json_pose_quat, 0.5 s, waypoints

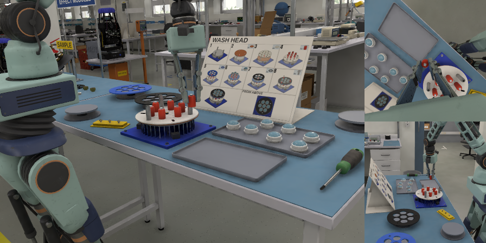R 311 -336 147, -10 -15 -98, -83 55 -1, 20. Base. Camera -380 -1000 371, 67 68 -30, 70 -71 -6
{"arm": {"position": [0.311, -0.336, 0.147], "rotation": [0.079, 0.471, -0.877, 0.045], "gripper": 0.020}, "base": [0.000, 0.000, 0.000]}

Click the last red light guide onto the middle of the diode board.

{"arm": {"position": [0.342, -0.216, 0.143], "rotation": [0.075, 0.495, -0.865, 0.043], "gripper": 0.000}}
